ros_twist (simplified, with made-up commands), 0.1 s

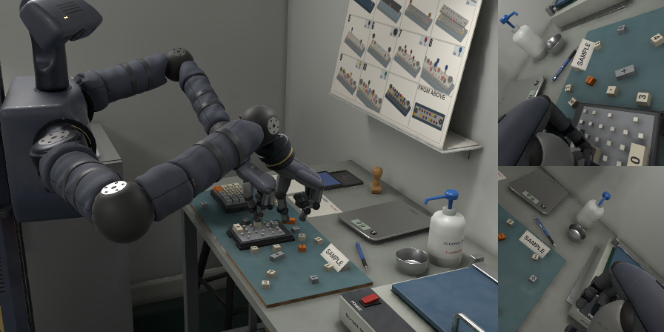R 506 -344 222, -8 -1 -100, 97 21 -9, 12, tips 15 28 124, 15 66 126, 6 43 74, -10 40 66, -21 39 60. L 520 6 58, 0 1 -100, -80 60 0, 0, tips 15 -41 124, 17 -52 126, 6 -44 70, -10 -41 62, -21 -39 56. Base. Camera 143 -1485 793, 21 91 -36, 97 -23 1

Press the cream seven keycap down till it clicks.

right_twist: {linear: {x: 0.000, y: 0.000, z: 0.000}, angular: {x: 0.00, y: 0.00, z: 0.00}}
right_gripper: {position: 0.011}
right_thumb: {thumb_x: 0.000, thumb_y: 0.000, thumb_z: 0.000}
right_index: {index_x: 0.000, index_y: 0.000, index_z: 0.000}
right_middle: {middle_x: 0.000, middle_y: 0.000, middle_z: 0.000}
right_ring: {ring_x: 0.000, ring_y: 0.000, ring_z: 0.000}
right_little: {little_x: 0.000, little_y: 0.000, little_z: 0.000}
left_twist: {linear: {x: 0.000, y: -0.001, z: -0.026}, angular: {x: 0.00, y: 0.00, z: 0.00}}
left_gripper: {position: 0.000}
left_thumb: {thumb_x: 0.000, thumb_y: 0.000, thumb_z: 0.000}
left_index: {index_x: 0.000, index_y: 0.000, index_z: 0.000}
left_middle: {middle_x: 0.000, middle_y: 0.000, middle_z: 0.000}
left_ring: {ring_x: 0.000, ring_y: 0.000, ring_z: 0.000}
left_little: {little_x: 0.000, little_y: 0.000, little_z: 0.000}
cmd_vel: {linear: {x: 0.000, y: 0.000}, angular: {z: 0.00}}
